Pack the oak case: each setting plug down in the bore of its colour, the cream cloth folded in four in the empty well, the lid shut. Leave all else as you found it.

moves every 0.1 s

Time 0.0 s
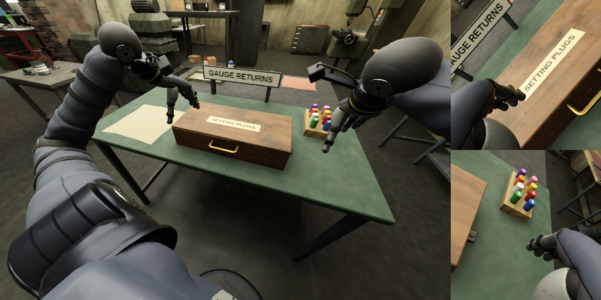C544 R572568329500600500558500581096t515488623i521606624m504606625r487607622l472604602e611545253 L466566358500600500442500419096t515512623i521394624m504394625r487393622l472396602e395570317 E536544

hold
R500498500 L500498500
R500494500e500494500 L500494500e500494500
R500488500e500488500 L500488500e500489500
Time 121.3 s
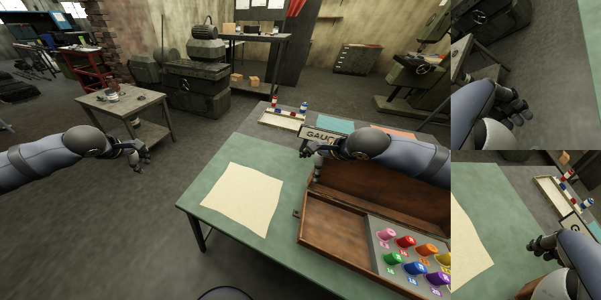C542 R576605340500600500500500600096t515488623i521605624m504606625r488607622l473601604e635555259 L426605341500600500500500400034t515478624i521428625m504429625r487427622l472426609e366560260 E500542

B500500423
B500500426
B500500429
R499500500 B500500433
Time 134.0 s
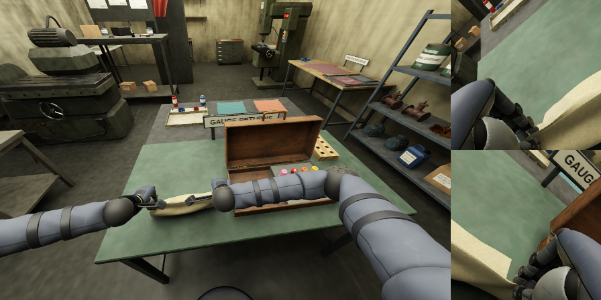C542 R492647335499600509486491599000t514535624i521548625m504547625r488547622l472549609e576586308 L428647326499600509514509401000t516468624i521452625m504454625r488453622l473409609e367573258 E500542

R504524473503500500500e500516493 L503524473503500500500
R504526474503500501500e499518492 L504525475503500500500
R504527475503500501500e499520491 L504527475503500501500
R504526476503500500500e498520491 L503527475503500501500
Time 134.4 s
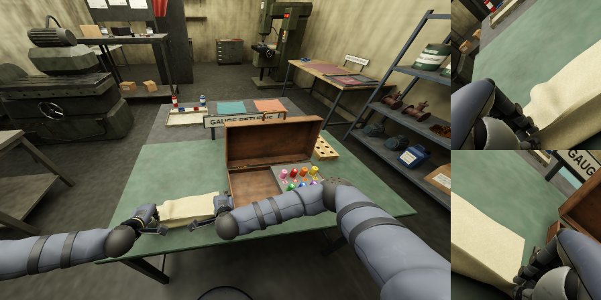C542 R494658324498599513487486598000t514535624i521548625m504547625r488547622l472549609e576594304 L430658315498599513514514402000t516468624i521452625m504454625r488453622l473409609e367578255 E500542

R503525477503500500500e497519490 L503526477503500500500
R503523479503500500500t502510497i500494498r500501500e497517490 L502523479503500500500r500499500l500501500
R502515487t501505498i500500499m500503500r499506500l499505501 L501514487t500494498i500499500m499496500r499493501l500505501
Rt501496500i500512502m500510500r499515501l499512501 Lt499502499i501488501m500490499r499482502l500510502
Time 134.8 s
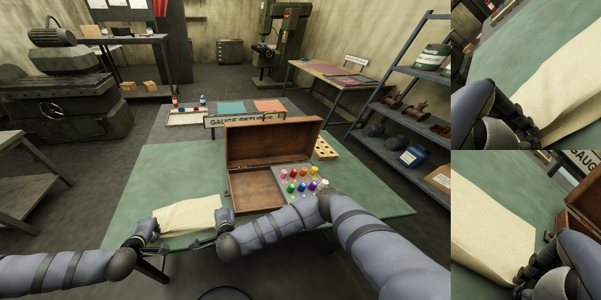C542 R495668315498598517487483598000t514535624i521548625m504548625r487550622l471552610e575601301 L431668306498598518514518403001t516467624i521451625m504451625r487449622l472413610e369583254 E500542

Rt501490500i500520501m500520501r500518500l500518500 Lt499507500i500482500m500480500r500483500l500515500
Rt500489500i500520501m500516500r501512500 Lt499509501i500481500m500482501r499486499l500510500
Ri500513499m500512500r501508499l501506499 Lm500488501r501493498
Rt500497500i500506499r500506500l501506499 Li500495500r500495499l500503499
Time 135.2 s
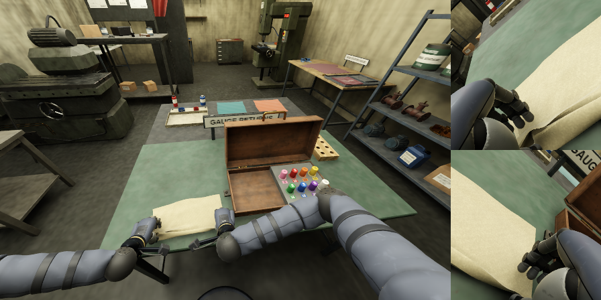C542 R495668315498599517487483598029t515524624i521569626m504567625r488567622l472567609e575601300 L431668306498598517514517403029t515475624i521431626m504431626r487432621l472425610e369583254 E500542

hold
Ri500500499 Lr500499500
Rl500501500
hold
hold
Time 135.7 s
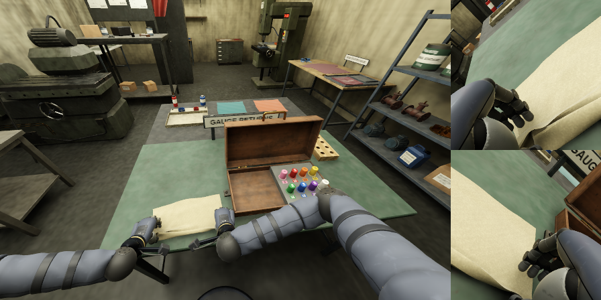C542 R495668315498599517486483598030t515524624i521569625m504569626r488570622l472572609e575601300 L431668306498598517514517402030t515476625i521431625m504431626r487430621l472428609e369583254 E500542

R500485500 L501485500
R499471502t500496500i500505500m500505500r500504500l500504500 L501471500500501500500t500503500i500496500m500496500r500496500l500496500
R496470506499496500500t500490500i500510500m500510500r500510500l500510500e503481510 L503471499499504500500t500510500i500490500m500490500r500490500l501492500
R493478511499490499500t500491500m500509500e505477512 L506479498498509501500t500509500
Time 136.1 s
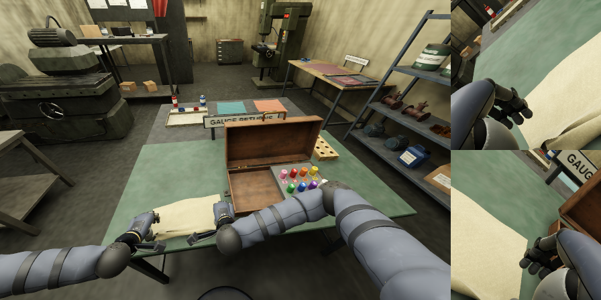C542 R494657317497599516482483597044t515518624i521576625m504576626r488577622l472579609e576597303 L432658306498599516509516402043t515482625i521424625m504424626r487424621l473422609e366578252 E500542

R491486516498482498500e509473511 L506487500497517501500l500494500
R490492519496475497500e513470510 L506492501496524502500
R489495522496472497500e511469509 L507494500496528502500
R487496524496471497500e505469509 L508495499496529501500
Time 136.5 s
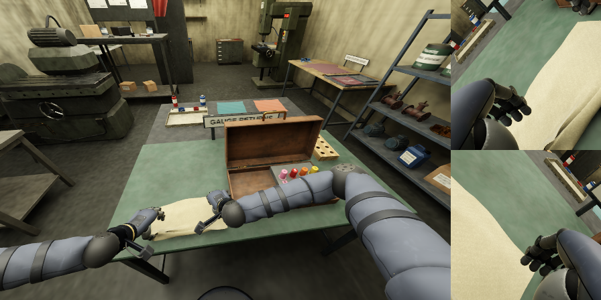C542 R489654326497599510447490584050t515514624i521579625m504579626r488580622l472582609e580584308 L435654306500599511472511404050t515485625i521421625m504421626r487421621l473418609e364571247 E500542

R486497524496471497500e499467510 L508497499495529501500
R486497523496472498500e489462512 L509497499495528502500
R485498521495472498500e478458513 L510497501496528502500
R485499518496473498500e471462511 L511498501496527501500
